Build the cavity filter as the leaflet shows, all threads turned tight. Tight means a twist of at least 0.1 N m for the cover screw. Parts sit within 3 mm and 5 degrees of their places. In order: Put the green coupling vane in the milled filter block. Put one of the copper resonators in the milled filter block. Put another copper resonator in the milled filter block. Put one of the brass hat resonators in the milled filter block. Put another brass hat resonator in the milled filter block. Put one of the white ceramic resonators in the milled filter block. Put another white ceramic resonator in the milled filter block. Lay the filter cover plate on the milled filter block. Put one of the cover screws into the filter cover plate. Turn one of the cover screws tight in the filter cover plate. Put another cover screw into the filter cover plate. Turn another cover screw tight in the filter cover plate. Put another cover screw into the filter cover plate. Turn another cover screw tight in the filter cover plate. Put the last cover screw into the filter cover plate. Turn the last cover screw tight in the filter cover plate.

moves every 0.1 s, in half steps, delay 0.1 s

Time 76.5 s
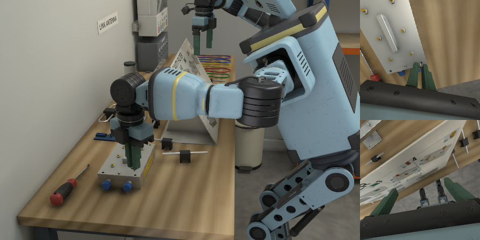C524 R520590601500600500542500591110e555553668 L468635463500600498578499438010e542579444

hold
hold
L502502501
L502506499
L505510497
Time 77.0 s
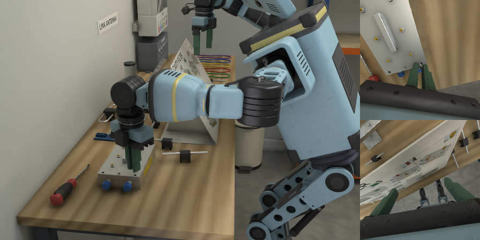C524 R520590601500600500542500591110e555553667 L468636463500600498578499437010e542579444

L502512499
L500510500
L500510500
L500512500
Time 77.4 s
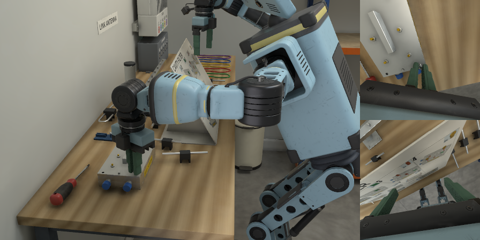C524 R520590601500600500542500591110e555553667 L468638463500600498578499437010e542579444

L500508500
L500500500
hold
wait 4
L500500500500546500500
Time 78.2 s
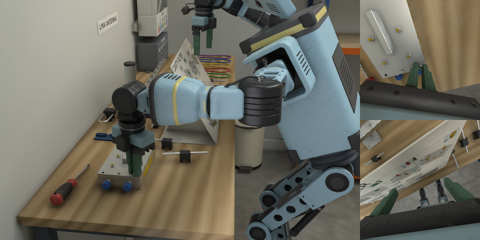C524 R520590601500600500542500591110e555553667 L468639463500600498578499437010e542579444

L500500500500592500500
L500500500500608500500
L500500500500608500500
L500500500500610500500e498508499
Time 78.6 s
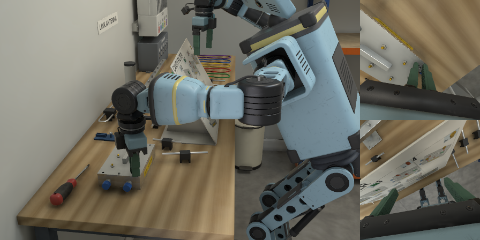C524 R520590601500600500542500591110e555553667 L468639463500600498514498401010e542579444

L500500500500610500500
L500500500500608500500
L500500500500610500500
L500500500500610500500
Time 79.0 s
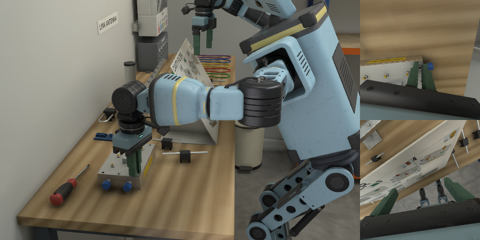C524 R520590601500600500542500591110e555553667 L468639463500600498436499423010e542579444

L500500500500610500500
L500500500500610500500e502506499
L500500500500610500500
L500500500500610500500
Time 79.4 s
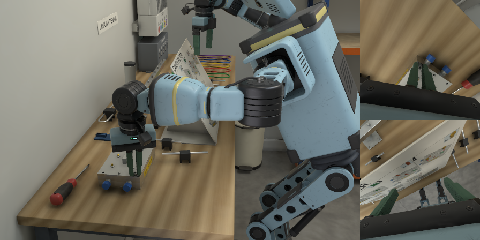C524 R520590601500600500542500591110e555553668 L468639463500600498400500506010e542580444

L498500499500610500500
L498500499500610500500
L498500499500610500500e498508499
L498500499500610500500
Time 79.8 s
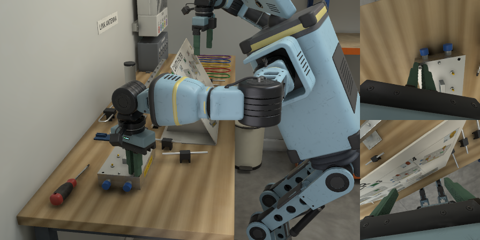C524 R520590601500600500542500591110e555553667 L468639463500600499429501571010e542580444

L498500499500610500500
L498500499499610502500
L498500499499596502510
L498498499500514500508
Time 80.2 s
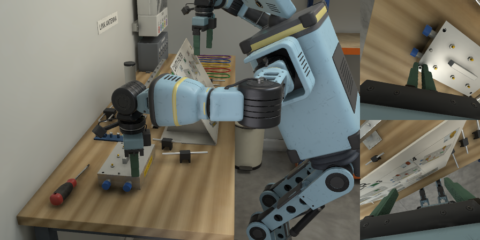C524 R520590601500600500542500591110e555553667 L468639463500600498500502600015e542580444

L500496500500430500500e502504499
L500496500500390500500
L500496500500382500500
L500498500500382500500
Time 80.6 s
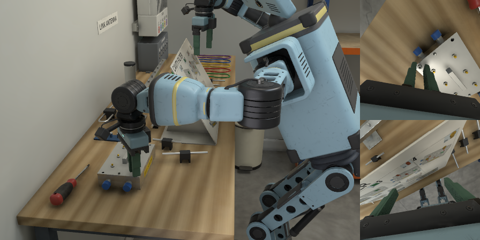C524 R520590601500600500542500591110e555553668 L468638463500600498438501578018e542580444

L500500500500380500500
L500500500500382500500e500502500
L500500500500384500500
L500500500500382500500
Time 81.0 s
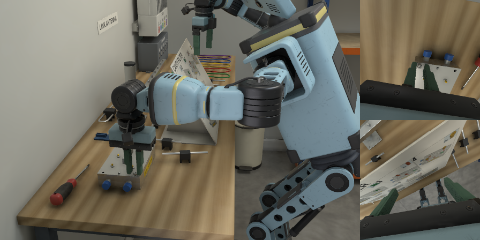C524 R520590601500600500542500591110e555553668 L468638463500600498400500500018e542580444

L500500500500382500500
L500500500500382500500e502502499
L500500500500382500500
L500500500500384500500
